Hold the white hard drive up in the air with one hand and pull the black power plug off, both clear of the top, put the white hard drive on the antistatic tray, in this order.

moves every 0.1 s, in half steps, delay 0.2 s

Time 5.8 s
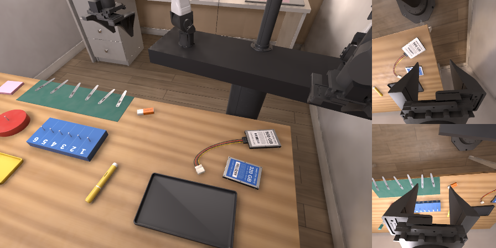C549 R445577421499600500591501457075 L588587340500600500591500458075

hold
R513504488495492498500 L496504502499504503500
R529508471489480494500 L492510501496512506500
R551512451482466488500 L488516503493520509500
R571514435476456484500 L484520504490526513500
R582516426471450482500 L483522507489528515500
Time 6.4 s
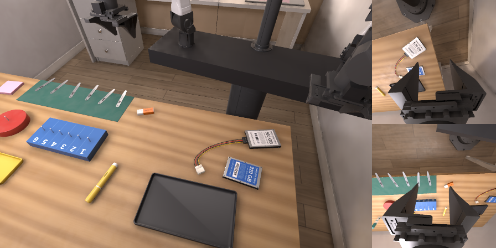C549 R450578416503600494595495469075 L587589340497600498588502452075

R586518424471448482500 L483526507490532517500
R587522422470448480500 L480530508488534518500
R591526420472446479500 L478532509488536518500
R589526421472446479500 L476532510488536518500
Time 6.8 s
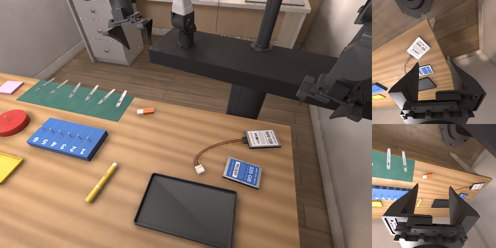C549 R464581403518596480598482501075 L584593341487599493577506436075

R590526425472444479500 L477530507488536518500
R588524425472446479500 L477530507486536519500
R590522423469444478500 L477530507486538519500
R588520423469446478500 L478530509488538518500
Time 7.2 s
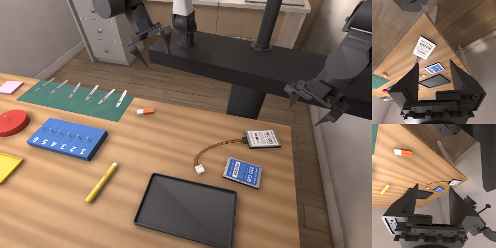C549 R481586387540587472587473541075 L579600343473596490559508419075

R588518425470446480500 L478530509488536518500
R590518423468444480500 L479532511489536520500
R591520422470444480500 L480534510488538518500
R594522423469446478500 L481536512488538518500
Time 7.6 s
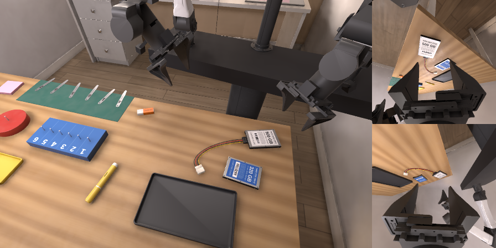C549 R498590372562574474562474574075 L575606344459591490536506407075

R596524429472446479500 L479538513488536518500
R592524435474446478500 L481544512489532515500
R585522433475448480500 L485550510492526512500
R572520443477456481500 L492550507495518509500
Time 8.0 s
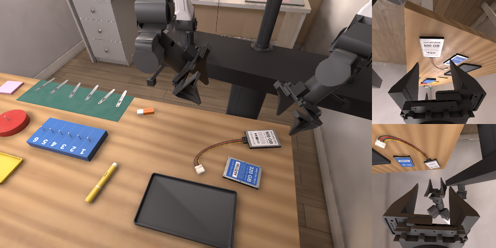C549 R518594356580559490522487597075 L570614346445583495509500400075

R559516454481466486500 L496546506
R540512471487476490500 L498532505
R520506485
L501506502
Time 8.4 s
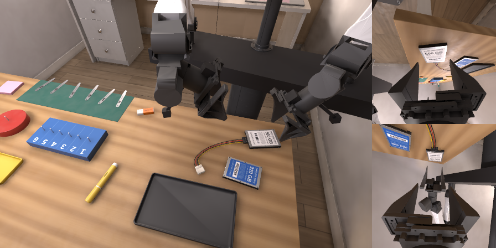C549 R528597347586551502499499600075 L569622347441581497502498400075

hold
hold
R504502498 L498508501
L493518494500498500500
L490526496
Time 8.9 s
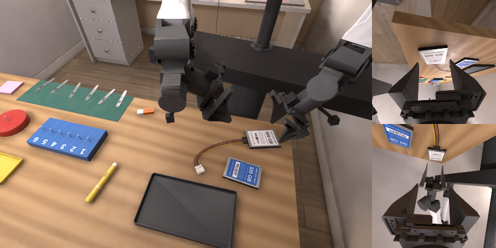C549 R530597346587550504496500600075 L569623347441581497502498400075

L492526497500498500500
L494524500
L494522502500500500500
L499522503
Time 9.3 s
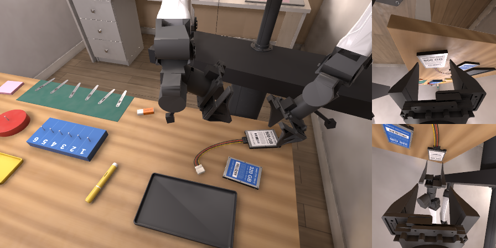C549 R530597346587550504496500600075 L568627346442581497503498400075

L501518502501500497500
L503514503
hold
L501506502
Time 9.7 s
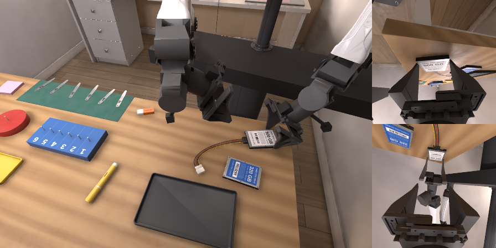C549 R530597346587550504496500600075 L567630347442581497503498400075

hold
R502502499500500500495 L503508501500500500478
R504502498
R508502499501500502491 L501506502
R510502498 L496492502
R511502500501498502495 L490468496500500500500
